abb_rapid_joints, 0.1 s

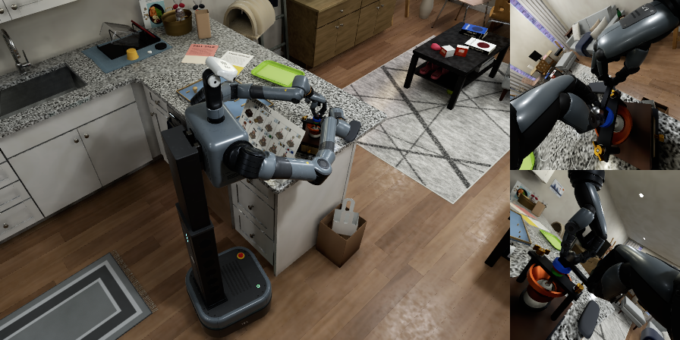R joints 61 27 -60 72 91 -18 -27, 708 109 213, 29 49 -82, 42 71 57, 0, tips 17 37 123, 24 49 123, 6 57 125, -14 43 56. L joints 45 50 -44 99 43 -69 42, 667 178 220, 0 0 -100, -99 15 0, 14, tips 20 -32 123, 25 -63 124, 6 -62 125, -13 -41 58. Torso joints 840. Base. Camera -354 -1154 1494, 31 63 -71, 89 -46 -2
T_ROB_R: MoveAbsJ [60.8,27.2,-60.0,71.9,90.9,-18.1,-27.1], vmax, fine, tool0;
T_ROB_R: g_MoveTo 0.0;
T_ROB_R: Set_thumb [16.9,36.9,123.1];
T_ROB_R: Set_index [23.6,48.6,122.9];
T_ROB_R: Set_middle [5.6,57.2,125.3];
T_ROB_R: Set_ring [-13.5,42.6,56.4];
T_ROB_L: MoveAbsJ [45.0,49.7,-43.9,99.2,42.5,-68.9,42.0], vmax, fine, tool0;
T_ROB_L: g_MoveTo 14.3;
T_ROB_L: Set_thumb [19.5,-31.8,123.4];
T_ROB_L: Set_index [25.0,-62.8,124.2];
T_ROB_L: Set_middle [5.6,-62.3,124.6];
T_ROB_L: Set_ring [-13.4,-41.1,58.2];
Set_torso [840.4];
Set_base [0.0,0.0,0.0];

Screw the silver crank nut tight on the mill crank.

T_ROB_R: MoveAbsJ [60.6,26.7,-59.5,71.1,91.8,-18.1,-28.7], vmax, fine, tool0;
T_ROB_R: Set_thumb [18.1,47.3,119.9];
T_ROB_R: Set_index [23.7,46.4,122.1];
T_ROB_R: Set_middle [5.6,43.3,117.5];
T_ROB_R: Set_ring [-13.4,42.6,56.3];
T_ROB_L: MoveAbsJ [45.3,49.4,-43.9,98.7,42.7,-68.8,41.7], vmax, fine, tool0;
T_ROB_L: g_MoveTo 2.1;
T_ROB_L: Set_thumb [19.5,-30.8,123.4];
T_ROB_L: Set_index [24.9,-63.8,124.2];
T_ROB_L: Set_middle [5.6,-63.3,124.6];
T_ROB_L: Set_ring [-13.2,-40.7,58.5];
Set_base [0.1,0.0,0.0];
